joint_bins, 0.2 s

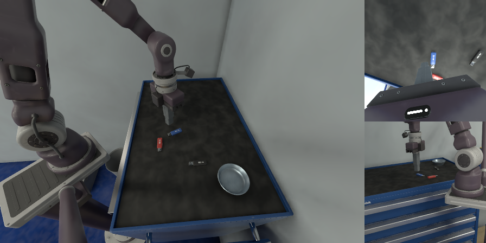R joints 15 20 -4 117 2 43 -13, 405 -143 51, 0 0 -100, -12 -99 0, 0. Camera 170 -408 426, 51 44 -74, 65 -76 0

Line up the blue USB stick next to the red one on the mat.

127 128 128 129 127 127 129 0
